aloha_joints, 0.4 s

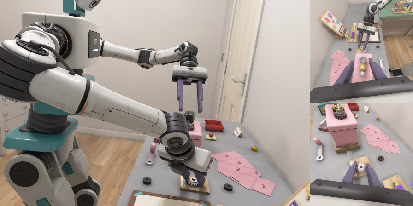R joints 64 76 -87 94 -63 38 -55, 506 -329 27, 39 51 -76, 80 -60 0, 37. L joints 80 9 -72 73 -85 67 -32, 515 -141 192, 0 -65 -76, -100 1 0, 58. Torso joints 354. Base. Camera 326 -923 396, 7 97 -24, 100 -5 8
[1.389, 0.162, -1.252, 1.278, -1.476, 1.177, -0.554, 0.45, 1.123, 1.319, -1.524, 1.637, -1.108, 0.670, -0.961, 0.29, 0.354, 0.000, 0.000, 0.000]

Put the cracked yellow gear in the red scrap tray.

[1.337, 0.165, -1.277, 1.275, -1.503, 1.133, -0.579, 0.45, 1.123, 1.318, -1.525, 1.636, -1.110, 0.669, -0.961, 0.00, 0.354, 0.000, 0.000, 0.000]
